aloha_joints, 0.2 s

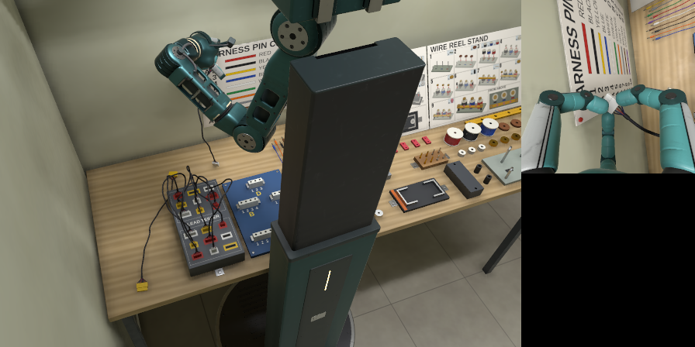R joints -42 12 117 -80 -97 -128, 459 77 1135, 43 -45 -79, -53 58 -62, 17, tips 0 -9 129, 18 10 136, -18 10 136. Torso joints 828. Base. Camera -630 386 1924, 61 -26 -75, -38 -93 2
[-0.739, 0.206, 2.046, -1.404, -1.693, -2.231, 0.11, 0.000, -0.009, 0.129, 0.018, 0.010, 0.136, -0.018, 0.010, 0.136, 0.828, 0.000, 0.000, 0.000]

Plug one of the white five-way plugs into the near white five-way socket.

[-0.666, 0.136, 1.997, -1.412, -1.697, -2.116, 0.02, 0.000, -0.009, 0.129, 0.000, 0.000, 0.122, 0.000, 0.000, 0.122, 0.828, 0.000, 0.000, 0.000]
